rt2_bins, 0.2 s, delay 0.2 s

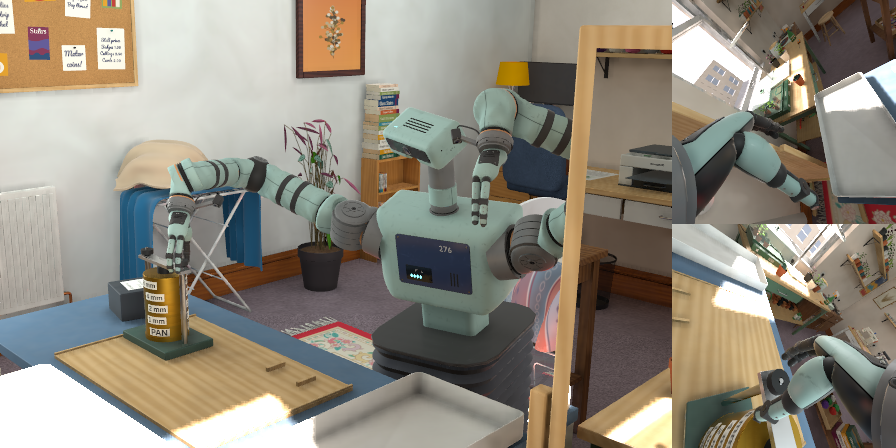R 493 -448 1041, 0 0 -100, 90 43 0, 70, tips 13 -2 105, 18 81 105, 3 81 105. L 449 236 1234, 0 0 -100, -96 -27 0, 81, tips 13 10 103, 18 -89 104, 3 -90 105. Base. Camera 1779 762 1557, -82 -51 -24, -53 85 1

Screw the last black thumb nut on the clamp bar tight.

0 132 137 129 128 128 128 34 128 128 128 128 128 128 128 128 128 128 128 128 128 128 128 0 128 128 128 128 128 128 128 128 128 128 128 128
